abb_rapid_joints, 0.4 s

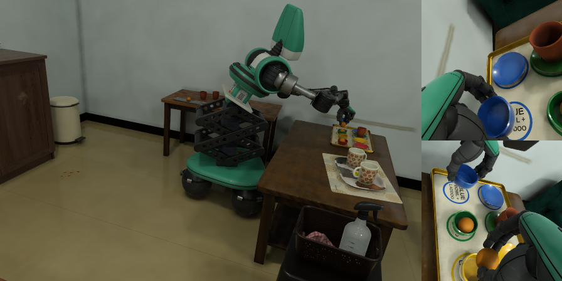R joints 97 22 -78 80 51 -57 33, 700 18 573, -1 0 -100, 87 49 -1, 26, tips 16 26 125, 23 67 126, 6 69 126, -10 41 59, -21 40 54. L joints 74 18 -31 68 21 -67 20, 779 187 541, 0 1 -100, -100 2 0, 51, tips 15 -13 124, 24 -80 126, 6 -79 125, -10 -42 58, -22 -41 52. Torso joints 15. Base. Camera -261 -1909 1183, 6 92 -38, 100 -3 8
T_ROB_R: MoveAbsJ [97.4,21.8,-78.2,80.0,50.7,-57.3,32.8], vmax, fine, tool0;
T_ROB_R: g_MoveTo 26.4;
T_ROB_R: Set_thumb [15.6,26.3,124.7];
T_ROB_R: Set_index [23.4,66.8,125.7];
T_ROB_R: Set_middle [6.4,68.5,125.7];
T_ROB_R: Set_ring [-10.3,41.4,59.5];
T_ROB_R: Set_little [-21.3,40.3,53.6];
T_ROB_L: MoveAbsJ [73.6,18.0,-30.5,68.1,21.0,-66.6,19.9], vmax, fine, tool0;
T_ROB_L: g_MoveTo 51.3;
T_ROB_L: Set_thumb [15.0,-13.2,124.2];
T_ROB_L: Set_index [23.8,-80.0,125.6];
T_ROB_L: Set_middle [6.1,-79.0,125.1];
T_ROB_L: Set_ring [-9.8,-42.4,57.5];
T_ROB_L: Set_little [-21.7,-40.9,52.4];
Set_torso [14.7];
Set_base [0.0,0.0,0.0];

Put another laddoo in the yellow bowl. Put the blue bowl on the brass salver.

T_ROB_R: MoveAbsJ [93.5,20.9,-80.7,74.4,47.4,-50.2,32.9], vmax, fine, tool0;
T_ROB_R: g_MoveTo 10.8;
T_ROB_R: Set_thumb [15.6,34.3,122.7];
T_ROB_R: Set_index [23.0,64.5,125.3];
T_ROB_R: Set_middle [6.3,63.5,123.7];
T_ROB_R: Set_ring [-10.5,41.8,59.3];
T_ROB_R: Set_little [-20.7,40.3,53.5];
T_ROB_L: MoveAbsJ [72.7,15.8,-31.4,60.2,19.6,-58.4,18.8], vmax, fine, tool0;
T_ROB_L: g_MoveTo 36.6;
T_ROB_L: Set_thumb [14.7,-21.2,123.4];
T_ROB_L: Set_index [23.3,-77.8,125.2];
T_ROB_L: Set_middle [6.2,-74.1,124.1];
T_ROB_L: Set_ring [-9.8,-42.6,57.4];
T_ROB_L: Set_little [-21.4,-40.9,52.4];
